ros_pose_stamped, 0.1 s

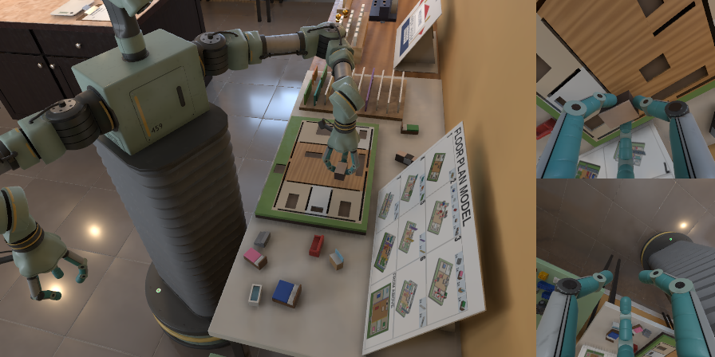R 278 -431 210, 0 1 -100, -51 86 0, 43, tips 0 -29 147, 26 15 147, -26 15 147. L 437 345 88, 1 -1 -100, -40 92 -2, 29, tips 0 20 145, 21 -11 146, -20 -11 146. Base. Camera 941 -398 928, -54 47 -70, 71 70 -8
right_pose: {position: {x: 0.2780, y: -0.4307, z: 0.2098}, orientation: {x: -0.263, y: 0.965, z: 0.002, w: 0.002}}
right_gripper: {position: 0.0434}
right_thumb: {thumb_x: 0.0000, thumb_y: -0.0295, thumb_z: 0.1471}
right_index: {index_x: 0.0258, index_y: 0.0150, index_z: 0.1466}
right_middle: {middle_x: -0.0258, middle_y: 0.0149, middle_z: 0.1466}
left_pose: {position: {x: 0.4365, y: 0.3454, z: 0.0882}, orientation: {x: -0.203, y: 0.979, z: -0.008, w: 0.006}}
left_gripper: {position: 0.0286}
left_thumb: {thumb_x: 0.0000, thumb_y: 0.0201, thumb_z: 0.1453}
left_index: {index_x: 0.0206, index_y: -0.0112, index_z: 0.1458}
left_middle: {middle_x: -0.0203, middle_y: -0.0115, middle_z: 0.1460}
base: {forward: 0.0000, left: 0.0000, turn_left: 0.000}

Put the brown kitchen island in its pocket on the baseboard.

right_pose: {position: {x: 0.2779, y: -0.4306, z: 0.2100}, orientation: {x: -0.263, y: 0.965, z: 0.002, w: 0.002}}
right_gripper: {position: 0.0439}
right_thumb: {thumb_x: 0.0000, thumb_y: -0.0298, thumb_z: 0.1471}
right_index: {index_x: 0.0262, index_y: 0.0150, index_z: 0.1467}
right_middle: {middle_x: -0.0262, middle_y: 0.0150, middle_z: 0.1467}
left_pose: {position: {x: 0.4028, y: 0.3985, z: 0.0801}, orientation: {x: -0.242, y: 0.970, z: -0.008, w: 0.001}}
left_gripper: {position: 0.0136}
left_thumb: {thumb_x: 0.0000, thumb_y: 0.0172, thumb_z: 0.1442}
left_index: {index_x: 0.0085, index_y: -0.0091, index_z: 0.1418}
left_middle: {middle_x: -0.0075, middle_y: -0.0091, middle_z: 0.1410}
